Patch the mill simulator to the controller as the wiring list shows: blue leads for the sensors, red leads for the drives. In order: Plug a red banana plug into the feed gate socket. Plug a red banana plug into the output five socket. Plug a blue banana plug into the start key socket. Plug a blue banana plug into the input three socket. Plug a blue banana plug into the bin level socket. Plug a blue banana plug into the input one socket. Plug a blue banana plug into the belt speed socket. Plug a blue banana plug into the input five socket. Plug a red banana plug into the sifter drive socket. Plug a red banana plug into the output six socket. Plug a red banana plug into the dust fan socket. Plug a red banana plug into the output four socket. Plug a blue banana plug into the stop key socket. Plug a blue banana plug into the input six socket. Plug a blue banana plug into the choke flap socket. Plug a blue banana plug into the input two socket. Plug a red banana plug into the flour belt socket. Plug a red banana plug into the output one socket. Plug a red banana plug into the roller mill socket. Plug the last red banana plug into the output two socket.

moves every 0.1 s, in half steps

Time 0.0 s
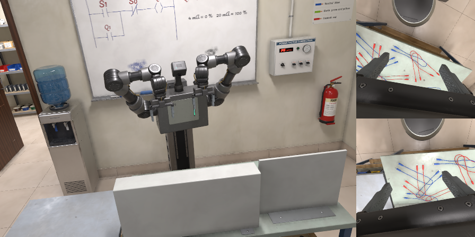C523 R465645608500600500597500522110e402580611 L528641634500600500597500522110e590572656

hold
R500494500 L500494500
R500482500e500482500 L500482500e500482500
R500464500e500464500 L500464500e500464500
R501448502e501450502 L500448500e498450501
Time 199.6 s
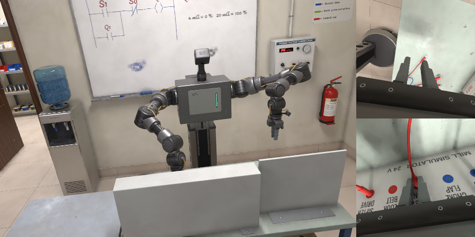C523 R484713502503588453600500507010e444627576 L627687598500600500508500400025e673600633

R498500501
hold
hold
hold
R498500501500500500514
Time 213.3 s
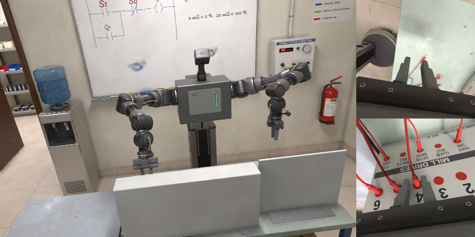C523 R449682500503587451600500506028e420609588 L627687598500600500508500400025e673600633

R501472529500468500500e462478530
R501450552500444500500e443470547
R501440569500426500500e437468556
R498440578503416500500e444468556
R494448584504408502500e457468549
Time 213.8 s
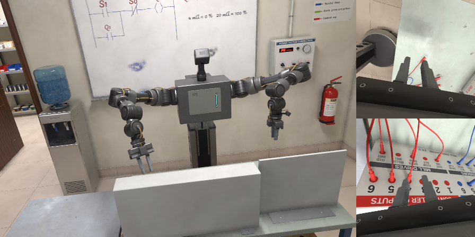C523 R449670514527588460582501557028e408603598 L627687598500600500508500400025e673600633

R495472588505406504500e472476536
R500504592506406505500e481496521
R506526592505404506500e490504507
R509534590504404505500e499510496
R508538589502404503500e508510487
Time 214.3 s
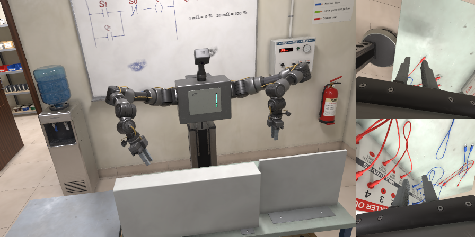C523 R449672536543590492517501599028e403601604 L627687598500600500508500400025e673600633

R507540584502406503500e516510481
R506540582502406503500
R503540582501406502500
R500542582502406499500
R495542581503406498500
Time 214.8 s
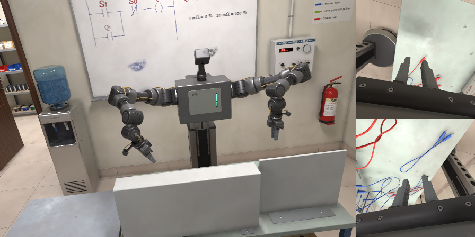C523 R450682556535590525441501581028e408601599 L627687598500600500508500400025e673600633

R489542577505408496500e540496471
R487544574508408497500
R487550571509406496500
R485554568510406497500
R482558563510408497500
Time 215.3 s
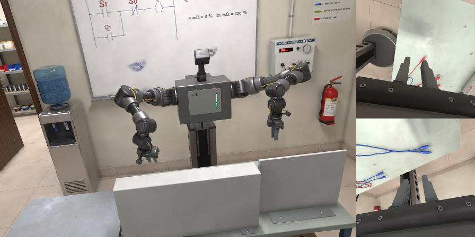C523 R447694574507587548401500515028e419600592 L627687598500600500508500400025e673600633

R481560559512408499500e552522462
R480566554511408502500
R481572549511408505500
R481578541509408506500
R484582536509410506500e562552462
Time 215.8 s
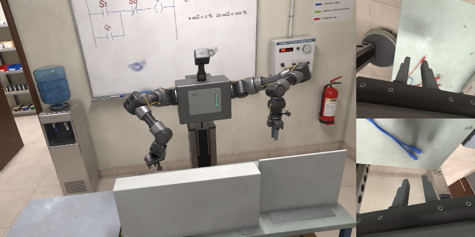C523 R442712586466582546419500441028e434607582 L627687598500600500508500400025e673600633

R488580531506418505500e551566468
R490572524502432503500e544564475
R495552516501452502500e533546484
R496524508
R500506503500494500500
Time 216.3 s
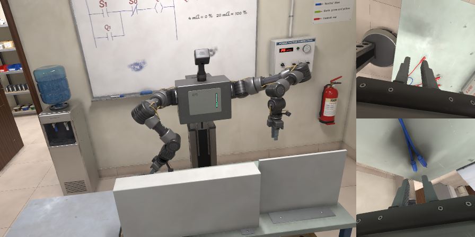C523 R440725590447580530451500413028e443619577 L627687598500600500508500400025e673600633

hold
hold
R489506505500502500493
R478514514
R463526524500504500500
R456532527
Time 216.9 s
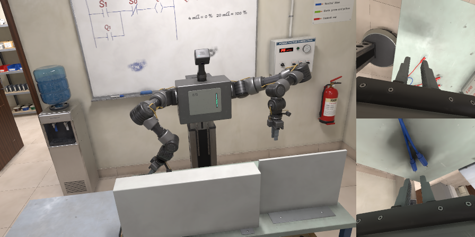C523 R437727592448580530450500413021e440621577 L628687598500600500508500400025e673600633

R462536523
R478532514500502500500
R495528504
R508520497
R517512490
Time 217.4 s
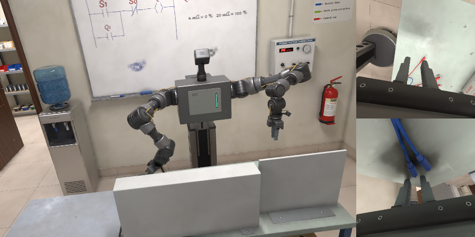C523 R432735595448580531449500414021e436628578 L627687598500600500508500400025e673600633

R524504485
R528500484
R528500484
R522500486
R516500491
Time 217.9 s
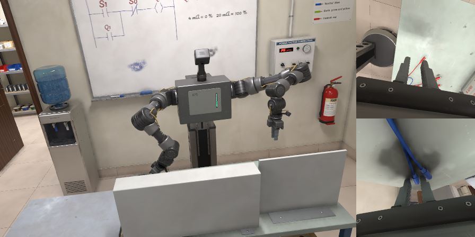C523 R438735592448580531449500414021e442629576 L627687598500600500508500400025e673600633

hold
hold
R500500500
R500500500499500498479
hold
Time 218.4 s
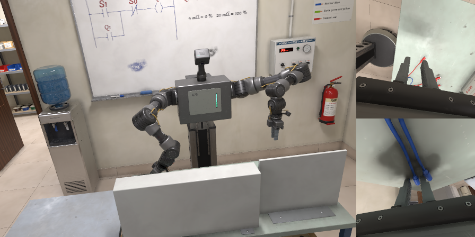C523 R439735591449580531449500414021e443629576 L627687598500600500508500400025e673600633

hold
hold
hold
hold
R502464503500514500500
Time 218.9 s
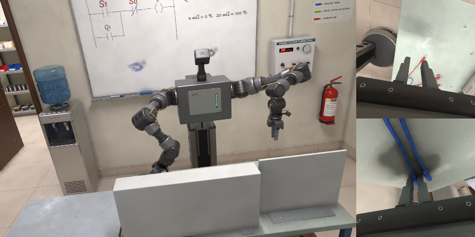C523 R439735591449580531449500414011e442628576 L627687598500600500508500400025e673600633

R505424506500530500500
R508386511497554500500
R517374520499570498500
R535366521498584497500
R555370517498592497500
